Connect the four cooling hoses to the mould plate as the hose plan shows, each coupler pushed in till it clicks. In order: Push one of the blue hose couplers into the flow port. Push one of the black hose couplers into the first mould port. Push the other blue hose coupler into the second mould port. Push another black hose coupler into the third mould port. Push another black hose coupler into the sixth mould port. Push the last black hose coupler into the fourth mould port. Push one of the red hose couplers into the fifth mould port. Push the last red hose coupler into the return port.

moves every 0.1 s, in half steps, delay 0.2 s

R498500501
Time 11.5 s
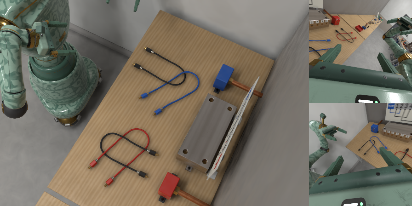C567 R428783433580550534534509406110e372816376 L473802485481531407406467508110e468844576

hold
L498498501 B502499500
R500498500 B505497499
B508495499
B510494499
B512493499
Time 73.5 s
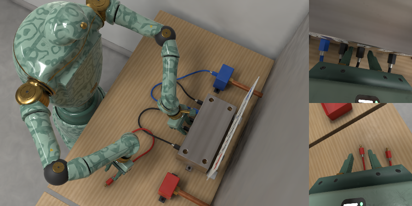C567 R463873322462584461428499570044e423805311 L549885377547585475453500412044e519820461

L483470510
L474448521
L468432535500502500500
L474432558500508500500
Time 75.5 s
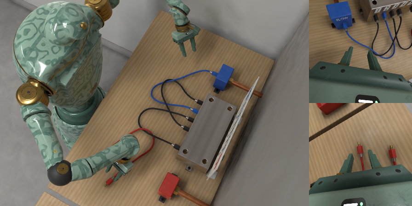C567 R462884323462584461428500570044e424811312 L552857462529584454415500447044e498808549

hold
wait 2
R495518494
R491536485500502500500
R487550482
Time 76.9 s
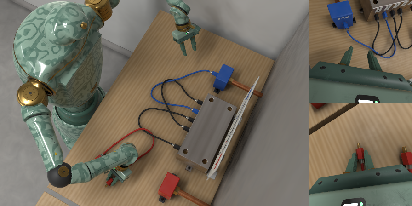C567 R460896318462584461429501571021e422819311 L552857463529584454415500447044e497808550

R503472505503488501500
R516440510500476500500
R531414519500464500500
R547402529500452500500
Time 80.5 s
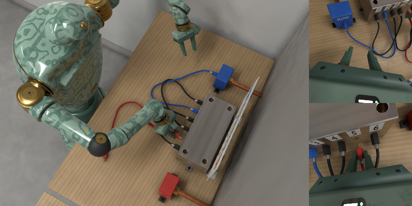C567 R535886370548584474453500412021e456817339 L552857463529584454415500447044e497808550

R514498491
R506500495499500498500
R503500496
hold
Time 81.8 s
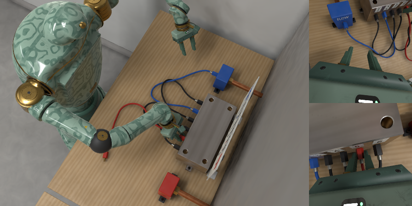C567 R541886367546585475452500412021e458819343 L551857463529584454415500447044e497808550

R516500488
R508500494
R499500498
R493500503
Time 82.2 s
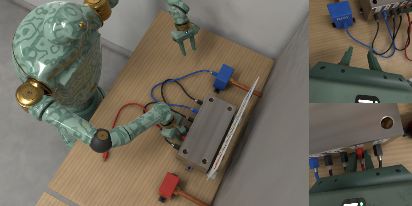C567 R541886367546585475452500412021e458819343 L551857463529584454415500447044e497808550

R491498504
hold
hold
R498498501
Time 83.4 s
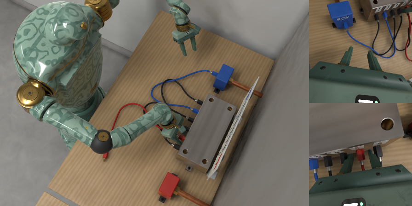C567 R541886367548584474453500412044e457818342 L552857463529584454415500447044e497808550

R449430515500508500500
R425430504501522502500
R406440493502538504500
R387458480502552504500
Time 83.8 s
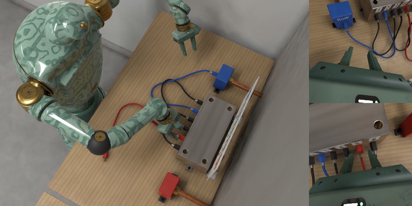C567 R535875369547584473450500413044e456810339 L552857463529584454415500447044e497807550

R372476471502564504500
R364488468502568504500
R362496469502570504500
R360500470502568504500
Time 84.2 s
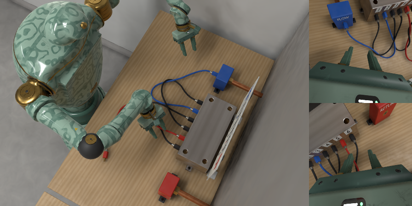C567 R511866365534585460423501437044e450799332 L552857463529584454415500447044e497808550

R361504472502566504500
R369518475502564504500
R379536477504560503500e469520472
R395558483504554503500e472534473
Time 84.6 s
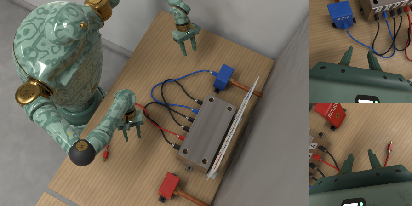C567 R482866359510586451402501481044e443797325 L552857463529584454415500447044e497808550

R412572486501548502500
R438564489501536502500
R462542494501522502500
R481520498
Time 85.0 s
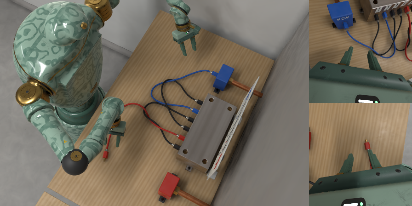C567 R462875355492587452401500517044e437806319 L552857463529584454415500447044e497808550

R494506501500504500500
hold
hold
R497518493500486500500
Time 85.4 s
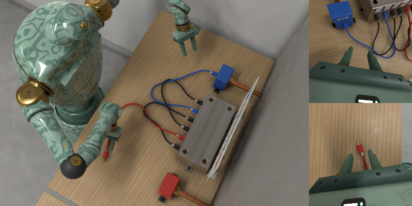C567 R454883354485587454405500531044e435811318 L552857463529584454415500447044e497808550

R495538485500474500500
R494552478502472499500
R494554478502474499500
R496542486500484500500
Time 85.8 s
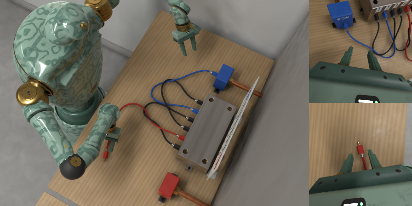C567 R454888352489587452403500522044e434812317 L552857463529584454415500447044e497808550

R499524494500494500460
R499510498500500500460
R497506499500500500462
hold
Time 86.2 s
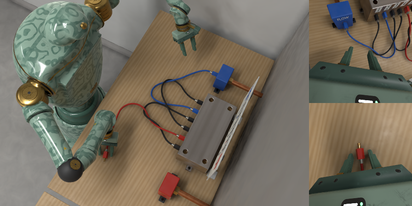C567 R453896349495588452401499510044e431816316 L552857463529584454415500447044e497808550

R495504498
R499490498501498502500
R505472496501492502500
R517442490500480500500
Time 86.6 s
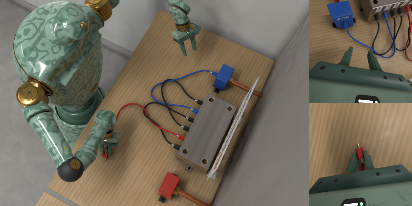C567 R454896349496587452400501510021e431816316 L552857463529584454415500447044e497808550

R530416484500468500500
R546404476500458500500
R560404468500450500500
R576418460500444500500
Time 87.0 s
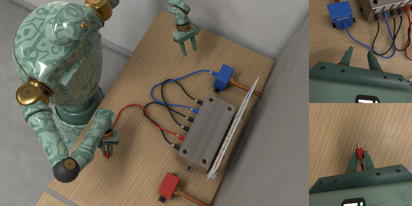C567 R457888347501588452400500499021e428807314 L552857463529584454415500447044e497808550

R588442452499440498500
R597476448499440498500e466488489
R603508446499440498500
R599538447499442498500
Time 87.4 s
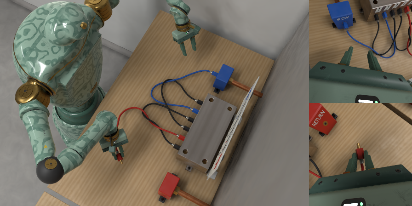C567 R474868339521588457410500455021e418795310 L552857463529584454415500447044e497808550

R589560454499444498500
R571568463499454498500
R555566472501464497500
R536550483502478499500
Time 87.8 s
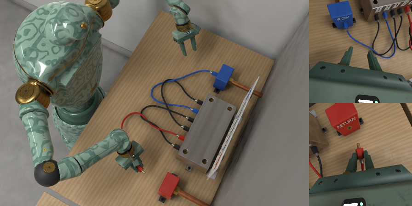C567 R495874328537588470437500422021e417800309 L552857463529584454415500447044e497808550

R520532491500488500500
R507516497
hold
hold
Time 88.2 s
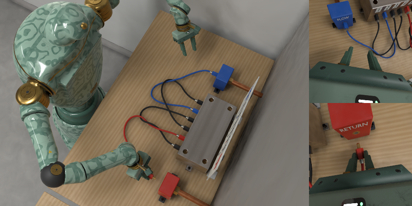C567 R504885323542588478453500412021e420807310 L552857463529584454415500447044e497808550

hold
hold
R510500493e509496505
R521500488e517496508
R526500486499502498500
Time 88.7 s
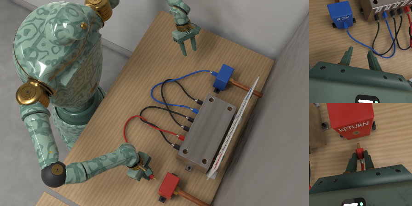C567 R504886323543588478453500412021e420808310 L552857463529584454415500447044e497808550

R527500483
R526498486
R521498488
R517500490500500500500
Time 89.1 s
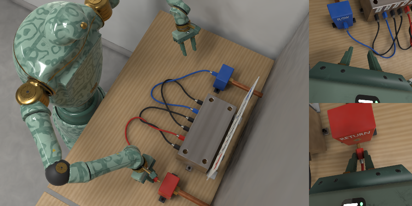C567 R510886320543587477453500412021e424808311 L552857463529584454415500447044e497808550

R519498489
R524498485
R527498483
R529498482
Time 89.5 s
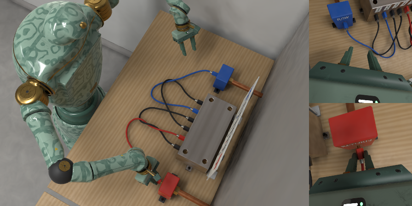C567 R513886318542588478453500412021e426809313 L551857463529584454415500447044e497808550

R531500481
R530500479
R524498485
R515498489
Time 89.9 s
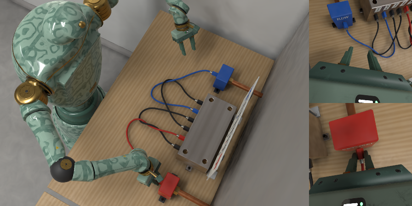C567 R515886317541589478452500412021e428809314 L551857463529584454415500447044e497808550

R506498495
R497498499
R493498503
R491496504
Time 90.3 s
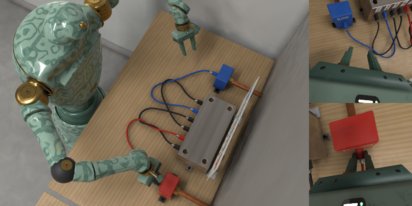C567 R515886317541589478452500412021e428809313 L551857463529584454415500447044e497808550

hold
hold
R500496500
R507496497500500500523
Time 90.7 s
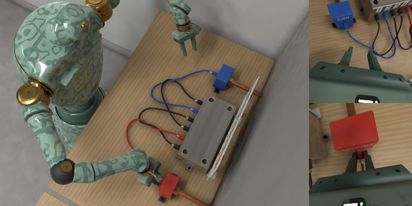C567 R515886317543588477453500412021e427809313 L552857463529584454415500447044e497808550

R506496495
hold
hold
R498498501
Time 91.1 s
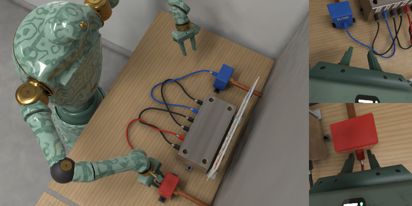C567 R515885317543588477453500412044e427809313 L552857463529584454415500447044e497808550

R491488504
R484472508
R469450514e473460488
R452432516
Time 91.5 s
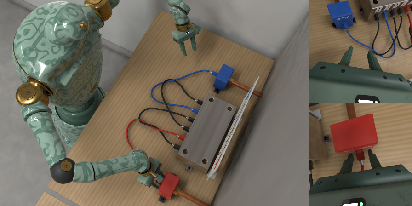C567 R515885317543588477453500412044e427809313 L552857463529584454415500447044e497808550

R434426509
R419428500
R409434489
R408444483
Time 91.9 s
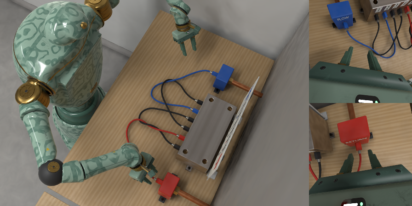C567 R505872319543587477453500412044e417800309 L552857463529584454415500447044e497808550

R427460485
R454474491
R478488495
hold
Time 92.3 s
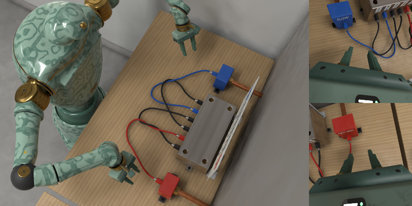C567 R489861317543587477453500412044e397796306 L552857463529584454415500447044e497808550

R498500501
hold
hold
hold
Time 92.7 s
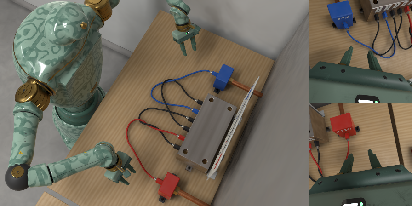C567 R484858316543587477453500412044e394796305 L552857463529584454415500447044e497808550

hold
hold
hold
hold
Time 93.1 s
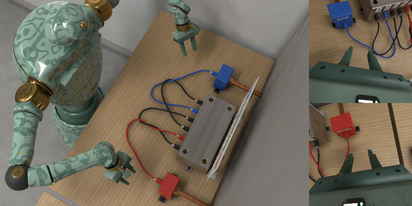C567 R484858316543588477453500412044e394796305 L552857463529584454415500447044e497808550

hold
hold
hold
hold
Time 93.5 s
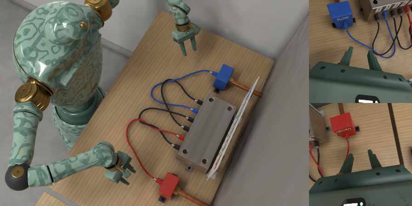C567 R484858316543588477453500412044e394796305 L552857463529584454415500447044e497808550

done
